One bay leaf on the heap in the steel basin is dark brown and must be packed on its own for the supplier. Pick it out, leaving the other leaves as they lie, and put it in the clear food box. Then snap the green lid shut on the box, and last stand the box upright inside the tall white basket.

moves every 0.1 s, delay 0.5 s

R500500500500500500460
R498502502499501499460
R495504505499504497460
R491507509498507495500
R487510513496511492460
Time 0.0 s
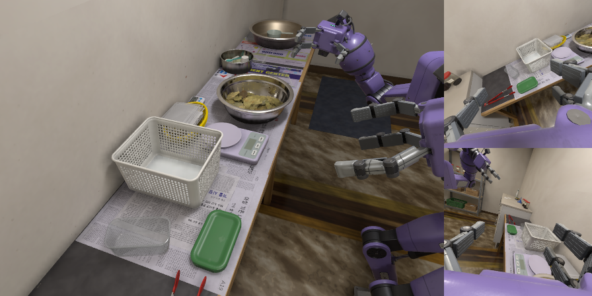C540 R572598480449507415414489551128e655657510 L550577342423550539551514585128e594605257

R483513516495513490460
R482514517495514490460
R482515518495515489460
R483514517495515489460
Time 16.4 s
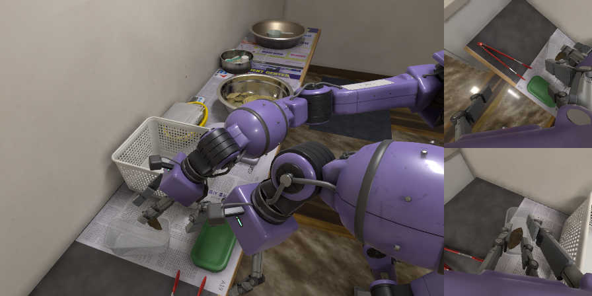C540 R456645363431572493503512599026e560609424 L499624322453588502454474585115e596554275

R490516500500499501500
R484526500499499501500
R481533500499500501500
R484532499
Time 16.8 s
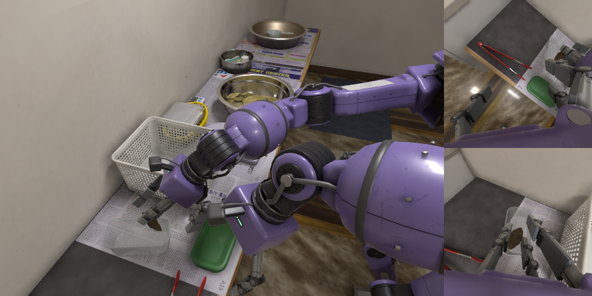C540 R455645363431572493503513599026e560610424 L499624322453588502454474585115e596554275

R489527499500500501500
R493519500
R496514500
R498507499
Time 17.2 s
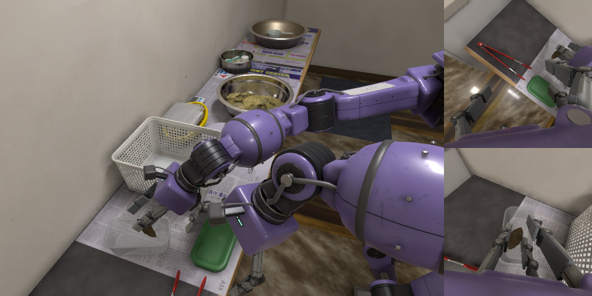C540 R450654363431572492502514599026e561612419 L499624322453588502454474585115e596554275

R500502499e501502499
Re498503506
hold
hold
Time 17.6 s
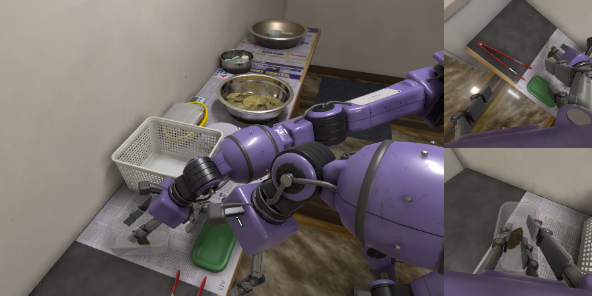C540 R446664363430571491502514599026e564613406 L499624322453588502454474585115e596554275

R500500500500500500506
R500500500
hold
hold
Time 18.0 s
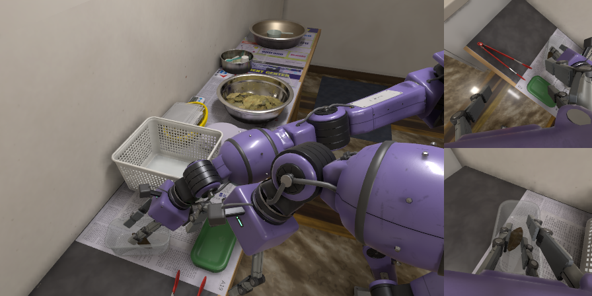C540 R445666363430571492502514599026e565613402 L499624322453588502454474585115e597555275

hold
hold
L500501500501500500500
L501502501503500501500
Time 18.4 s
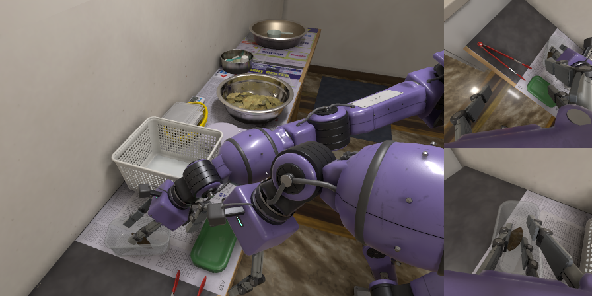C540 R445666363430571492502514599027e565613402 L499624322453588502454474585115e597555275

L501504501505500502500
L501507502508500503500
R500499500 L502509503510500504500
R502493500 L502509503511500504500
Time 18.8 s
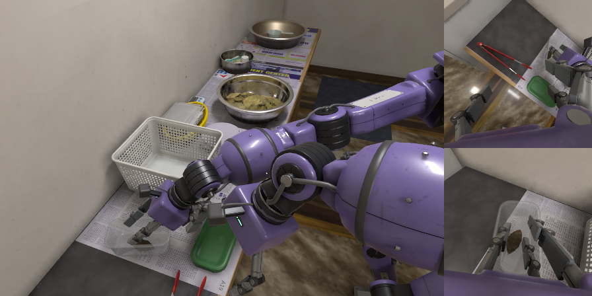C540 R445666363430571492502514599033e565613402 L499624322453588502454474585115e596554275

R505486500 L502509503511501504500
R508478502 L502509504511501504500
R512472501 L502510504512501504500
R518466502e494497536 L501511503511500503500
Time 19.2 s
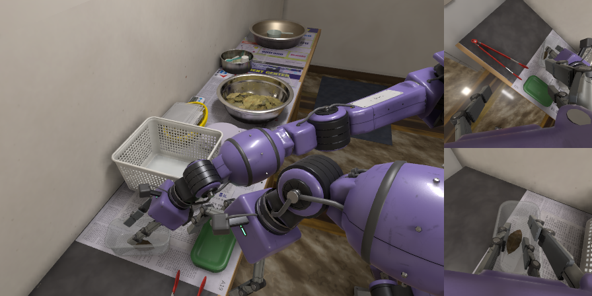C540 R446666363430571492502514599033e565613402 L499626323450586510455464582115e598560270

R524462504 L502510503511500503500
R531463506499501499500 L502508504511500504500
R535469507498502498500 L502510502511500504500
R535476508498502498500 L502509503511500504500
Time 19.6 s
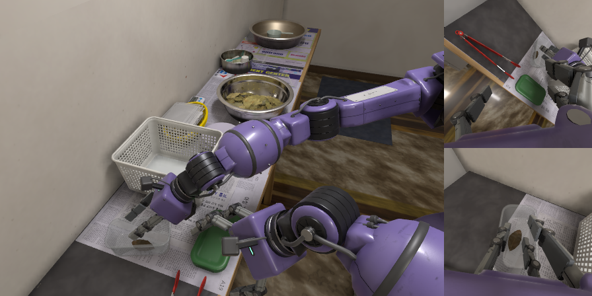C540 R448658363430571492502514599033e562614413 L500630325445580526459448575115e599586257

R533481510498502498500 L502509503511500504500
R525486507 L501507503509500503500
R516490504499501499500 L501505502506500502500
R507496502
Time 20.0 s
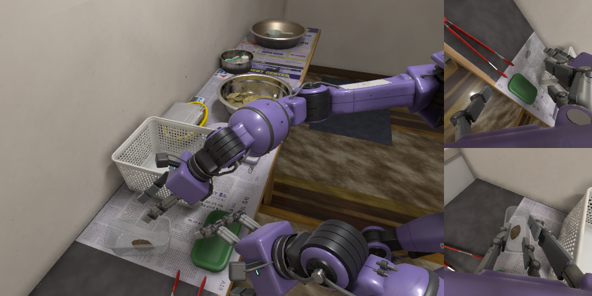C540 R460642365430571492503514599033e560612429 L501635326441571539463434565115e603608253

R502499501
L500500500500500500500
hold
R501500500
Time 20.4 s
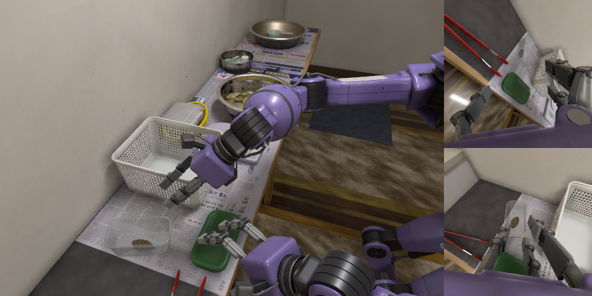C540 R473635368430571492505517598033e560611441 L502638327438561549466423554115e608622253

R507498504500501499500
R514496510
R525493517500502499500
R534491524499502498500 L500500502
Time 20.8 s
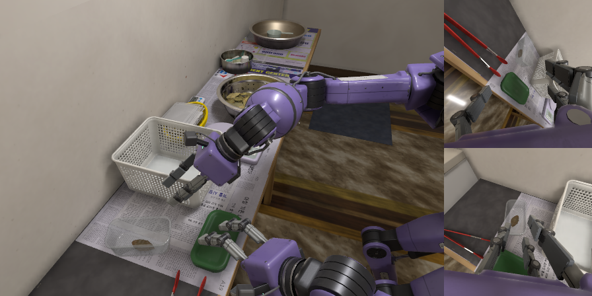C540 R474634368431572492506517598033e560611442 L502638328437560550467422553115e609624253

R539489528499503497500 L498502508499499499500
R540490531499503497500 L496505516498498497500
R538492532499503497500 L493509526497496495500
R535494534499503496500 L492512532495495493500
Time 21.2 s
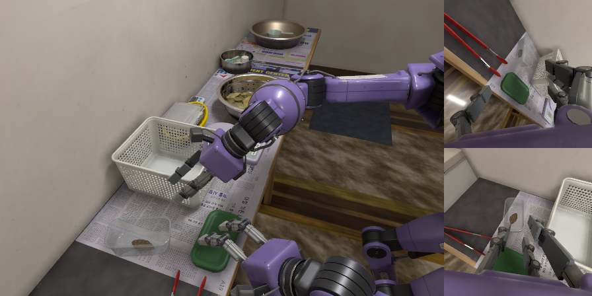C540 R478633371431572493508517598033e561611445 L502638327437560550467422553115e609624253

R531496533500503496500 L492512532494494492500e461488517
R528496532500503497500 L493511529494493492500e458516525
R527497532500503497500 L493512529494493491500e457525530
R529498537500502497500 L494513529494492490500e457519534
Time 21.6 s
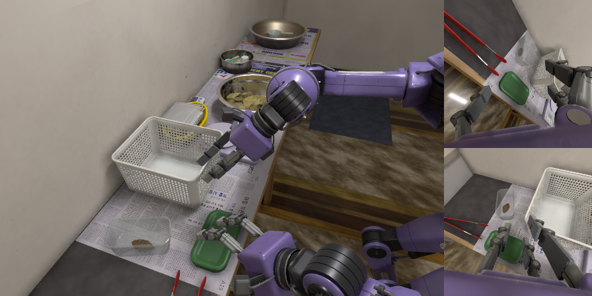C540 R496628383433574494512519597033e564612460 L500640333438563547463424554115e606621254

R531498542499503497500e525489543 L496513527493491489500
R532498544499503497500e529483544 L498513524492491488500
R531498542499503496500e531488541 L499512520492491488500
R530498539499503496500 L500513517491491488500e469498535
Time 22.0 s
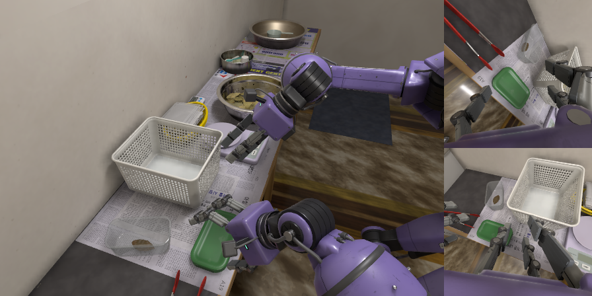C540 R509626398436576496517519597033e569612473 L497646346443574535449434556115e589618261

R526498535499503497500 L502513515491490488500e472496534
R519498526 L502511513491490488500
R512500516500501498500 L503512511492491487500
R505500507 L502513511492491487500e481494532
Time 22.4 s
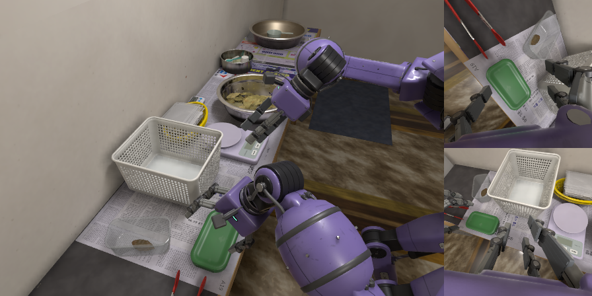C540 R523625415438578497521520596033e579609490 L495651358453586519432451554115e571624277

R501500502 L502515511492491488500e483489530
L502517509492491489500e486490527
L503521507493493491500e489493522
L501524504496495494500e494495512
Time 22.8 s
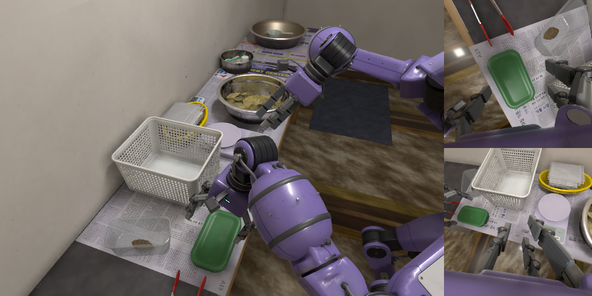C540 R533624429440580498525521595033e592607504 L496657364469595500417473548115e558624293

L500524501498497497500e498497504
L501520500e500498500
L500514500e500499499
hold
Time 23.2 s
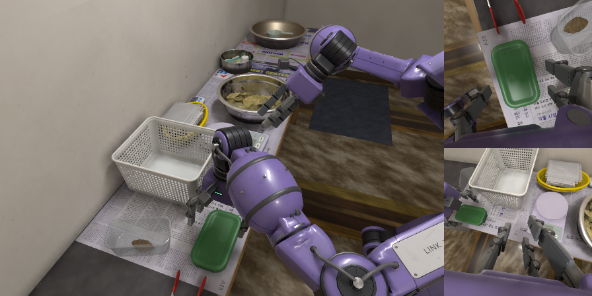C540 R534624430441581498525520595032e594606505 L497664368488598485408495538115e551621306

hold
hold
L501500500
hold
